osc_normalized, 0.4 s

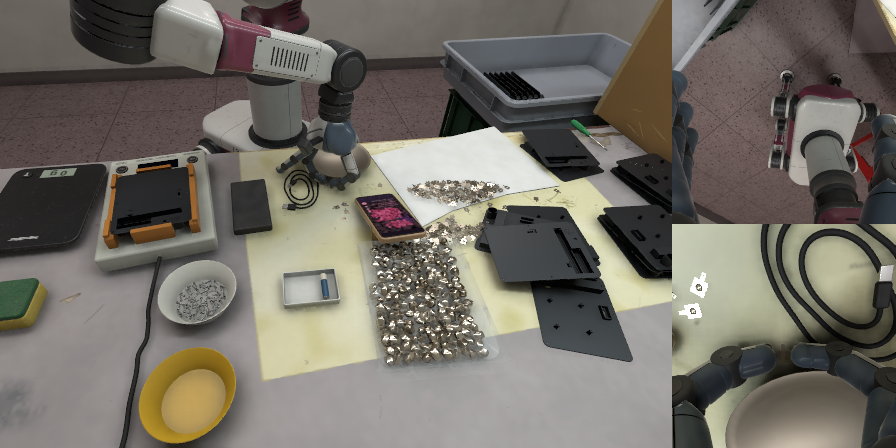R 453 -315 1, 3 -15 -99, -100 -8 -2, 9, tips 0 -15 128, 23 102 129, 0 12 130, -23 105 127. L 500 209 323, 0 0 -100, 0 -100 0, 126, tips 0 76 145, 23 -74 147, 0 -74 147, -23 -74 147. Camera 787 -799 489, -38 59 -72, 82 57 4

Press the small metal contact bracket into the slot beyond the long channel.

[0.000, 0.000, 0.000, 0.000, 0.000, 0.000, 0.83, 0.000, 0.000, 0.000, 0.000, 0.000, 0.000, 0.000, 0.000, 0.000, 0.000, -0.007, 0.009, 0.000, 0.000, 0.000, 0.000, 0.000, 0.000, -1.00, 0.000, 0.000, 0.000, 0.000, 0.000, 0.000, 0.000, 0.000, 0.000, 0.000, 0.000, 0.000]
